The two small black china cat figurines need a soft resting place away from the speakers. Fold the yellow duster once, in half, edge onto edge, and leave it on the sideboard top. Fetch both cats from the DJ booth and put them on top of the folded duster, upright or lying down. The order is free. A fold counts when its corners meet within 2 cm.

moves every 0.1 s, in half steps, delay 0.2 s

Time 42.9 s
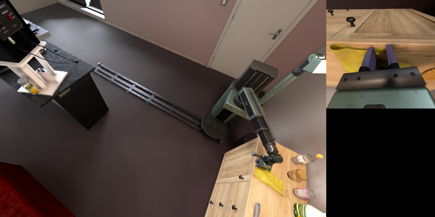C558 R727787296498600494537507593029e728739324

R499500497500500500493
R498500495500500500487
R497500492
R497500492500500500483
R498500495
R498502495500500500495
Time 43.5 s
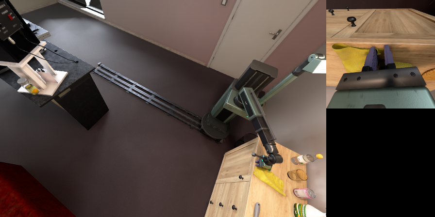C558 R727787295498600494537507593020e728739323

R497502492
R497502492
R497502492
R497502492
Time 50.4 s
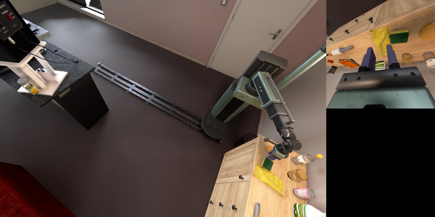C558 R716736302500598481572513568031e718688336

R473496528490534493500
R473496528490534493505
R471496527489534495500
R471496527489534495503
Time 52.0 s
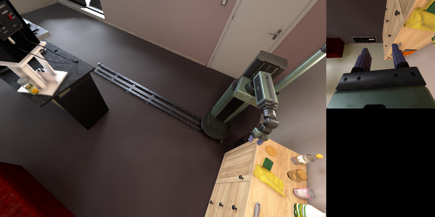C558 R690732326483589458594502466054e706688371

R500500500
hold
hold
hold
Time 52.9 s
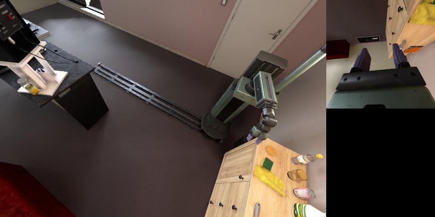C558 R688731328481588457592500460057e705688373

B500480500
B500476500
B500472500
B500468500
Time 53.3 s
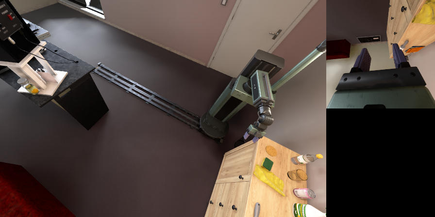C558 R682731332481588457592500460057e700688376

B500463500
B500459500
B500455501
B501451501
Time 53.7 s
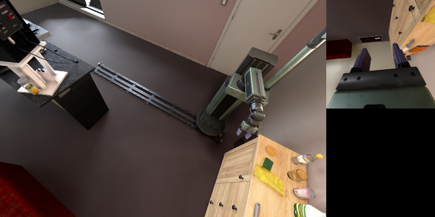C558 R669731340481588457592500460057e688688384

B501448500
B499445500
B499442500
B501439500
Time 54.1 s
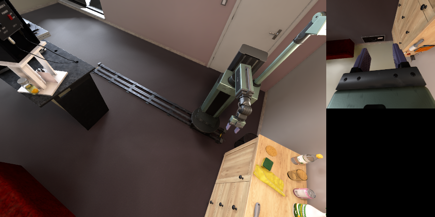C558 R650731351481588457592500460057e669688395

B501436500
B500434500
B500432500
B500431501
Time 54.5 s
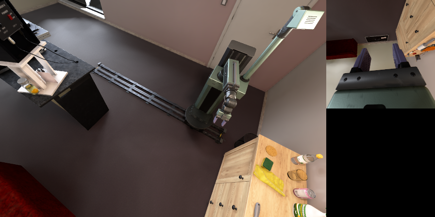C558 R630731364481588457592500460057e646688409

B500430501
B500429500
B500427500
B500427500
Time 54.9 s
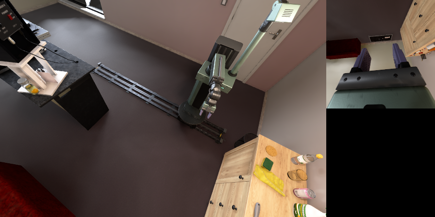C558 R603731380481588457592500460057e620688425

B500427500
B500428500
B500428501
B500429501
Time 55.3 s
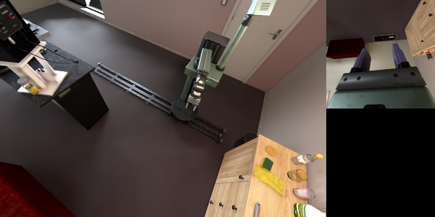C558 R572731399481588457592500460057e592688442

B500431500
B500432500
B500434500
B499436500
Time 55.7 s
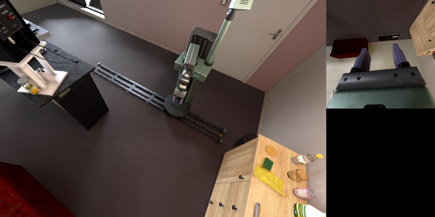C558 R545731416481588457592500460057e565688459

B499439500
B501442501
B501444501
B499447500
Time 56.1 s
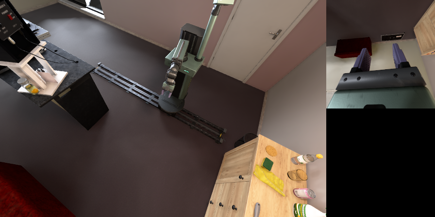C558 R524731429481588456592500460057e540688474

B499451500
B500455500
B500459500
B500463500
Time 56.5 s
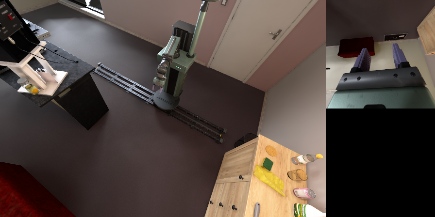C558 R501731443481588456592500461057e520688487

B500467500
B500472500
B500476500
B500480500
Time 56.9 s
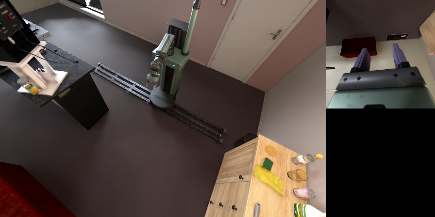C558 R488731451481588457592500460057e506688496

B500485500
B500490500
B500495500
B500498500
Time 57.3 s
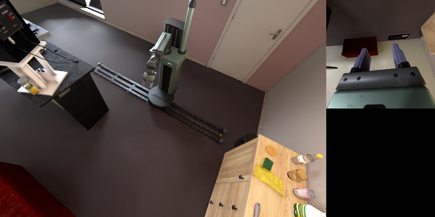C558 R481731456481588456592500460057e498688500

B500496500
B500491500
B500485500
B500480500
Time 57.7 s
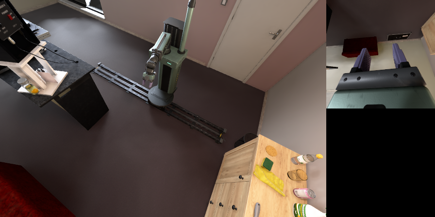C558 R480731456481588457592500460057e496688501

B500475500
B500471500
B500467500
B499462500
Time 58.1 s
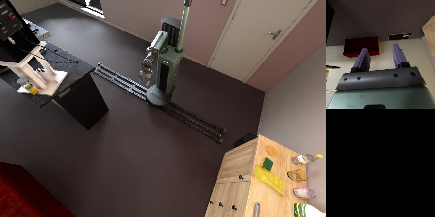C558 R471731461481588457592500460057e489688506

B499458500
B500454500
B500451500
B500447500
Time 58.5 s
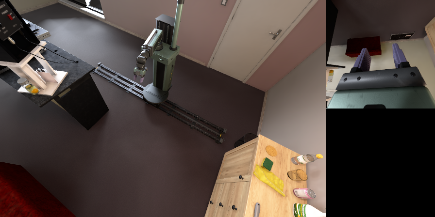C558 R456731471481588457592500460057e475688515

B500444500
B500441500
B500439500
B500436500
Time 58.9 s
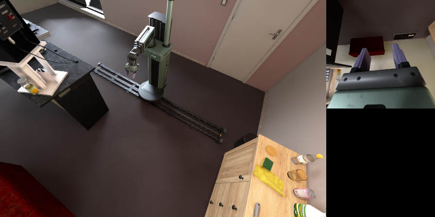C558 R435731483481588457592500460057e455688527

B500433500
B499431500
B499430500
B500429500
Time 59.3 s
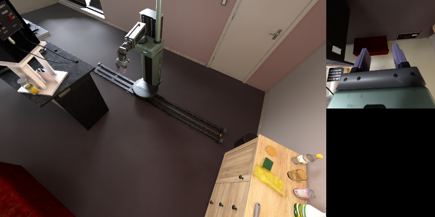C558 R414731497481588457592500460057e430688542

B500429500
B500428500
B500428500
B500428500
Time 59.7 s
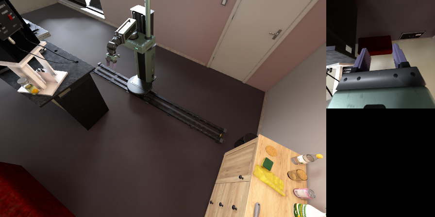C558 R383731516481588457592500460057e403688559

B500428500
B499429499
B499430499
B500432500
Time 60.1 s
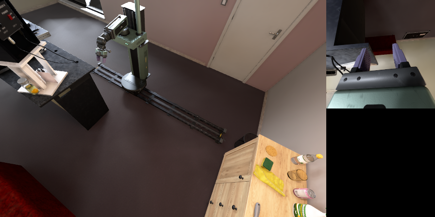C558 R355731533481588457592500460057e375688575

B500433500
B500436500
B500438500
B500441500
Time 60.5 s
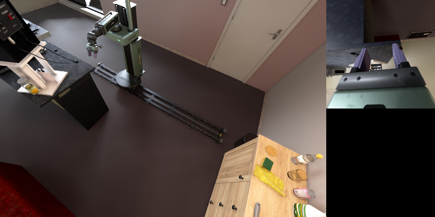C558 R329731549481588457592500460057e349688592

B500444500
B500447500
B500450500
B500454500
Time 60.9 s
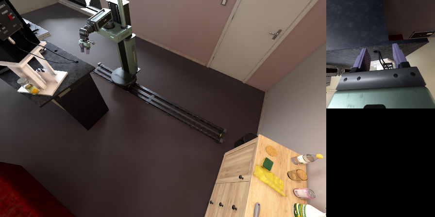C558 R307731562481588457592500460057e326688606

B500458500
B500463500
B500467500
B500471500
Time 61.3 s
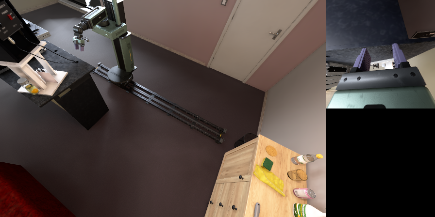C558 R290731573481588457592500460057e308688617

B500476500
B500481500
B500486500
B500490500
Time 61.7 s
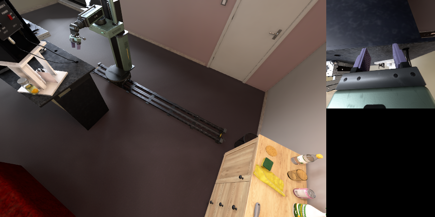C558 R279731579481588457592500460057e297688624

hold
hold
hold
hold
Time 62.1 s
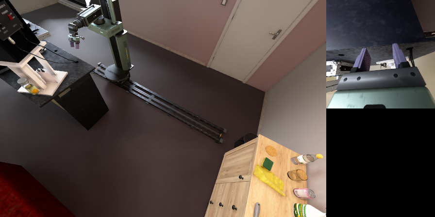C558 R276731581481588457592500460057e293688626

hold
hold
R493500486
R483502469501502498500
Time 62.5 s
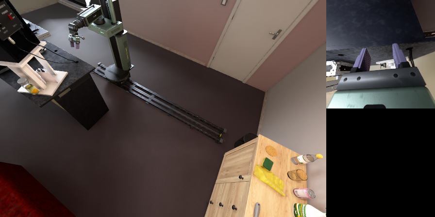C558 R277731581481588457592500460057e293688626

R472502444502502496500
R462502427502504496500
R454504415502504494500
R453502408502504494500
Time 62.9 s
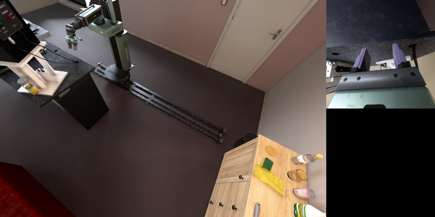C558 R272732572482589457591499459057e289688618

R453502406501504494500
R454502409500504496500
R452504410502504496500
R452504410502504494500
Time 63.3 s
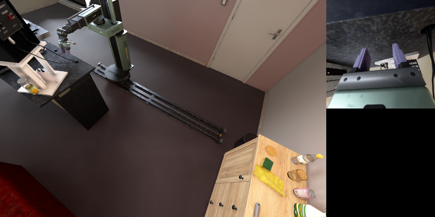C558 R263732554485590459590496457057e279688597

R453502408501504494500
R453502408500506496500
R453502408502506496500
R454502409502504494500
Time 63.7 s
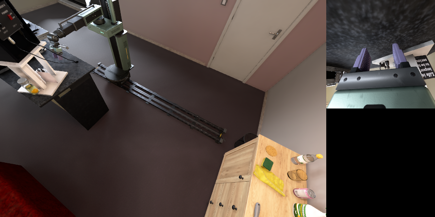C558 R251733530488591461588492453057e267688575

R455500413501504494500
R458500421500504496500
R469500441501502498500
R481500463
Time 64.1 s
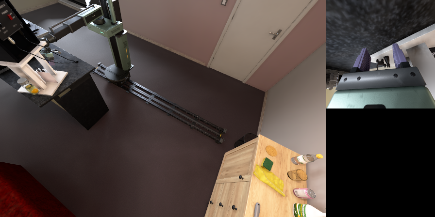C558 R242733513490592463586489450057e256688554

R492500483500500500500
hold
hold
hold
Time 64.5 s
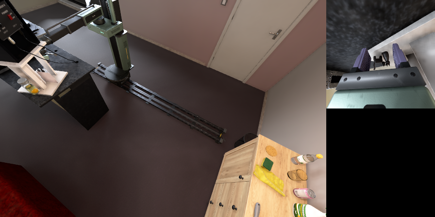C558 R237734503491593464585489449057e251688544

R498504490506510496500
R495508482512520492500
R494510478517522490500
R494510478519524491500
